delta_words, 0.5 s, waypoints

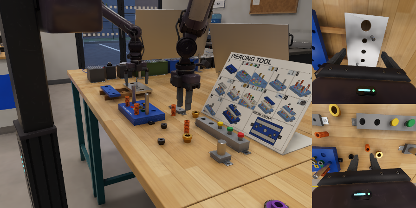R 101 295 836, 0 100 1, 55 1 -83, 34. L -113 345 1367, 0 100 0, 90 0 44, 110. Base. Camera 403, 0 33 94, 100 1 0

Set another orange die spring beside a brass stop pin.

R right 13 down 27 near 10 tipaway 0 L away 1 tipaway 0 B500500500
